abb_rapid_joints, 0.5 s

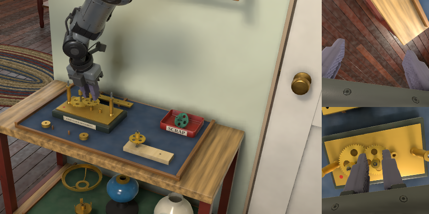R joints 50 70 -96 109 -31 -36 -65, 390 -364 100, 34 -3 -94, -8 -100 0, 24. L joints 74 17 -94 99 -75 -14 -63, 393 -11 218, -2 -16 -99, -79 -60 11, 94. Torso joints 548. Base. Camera -637 -917 723, 83 26 -50, 33 -94 6
T_ROB_R: MoveAbsJ [50.2,70.1,-95.7,109.5,-31.4,-35.6,-64.7], vmax, fine, tool0;
T_ROB_R: g_MoveTo 24.1;
T_ROB_L: MoveAbsJ [73.6,16.7,-93.7,99.4,-75.1,-14.4,-62.7], vmax, fine, tool0;
T_ROB_L: g_MoveTo 94.0;
Set_torso [547.8];
Set_base [0.0,0.0,0.0];

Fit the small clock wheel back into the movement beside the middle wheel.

T_ROB_R: MoveAbsJ [51.9,72.7,-94.1,113.2,-35.6,-35.7,-62.4], vmax, fine, tool0;
Set_base [-0.1,0.0,0.0];
